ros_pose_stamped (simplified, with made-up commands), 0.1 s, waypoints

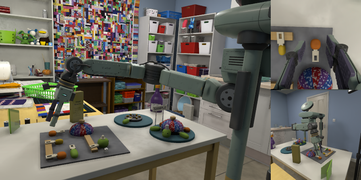R 634 584 73, 3 35 -94, 100 -8 0, 44. Base. Camera -240 722 365, 84 -51 -18, -51 -86 5
pose: {position: {x: 0.6345, y: 0.5836, z: 0.0728}, orientation: {x: -0.724, y: -0.666, z: -0.132, w: 0.119}}
gripper: {position: 0.0438}
base: {forward: 0.0000, left: 0.0000, turn_left: 0.000}

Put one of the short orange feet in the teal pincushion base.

pose: {position: {x: 0.6346, y: 0.5893, z: 0.0354}, orientation: {x: -0.724, y: -0.666, z: -0.132, w: 0.119}}
base: {forward: 0.0001, left: 0.0001, turn_left: 0.000}
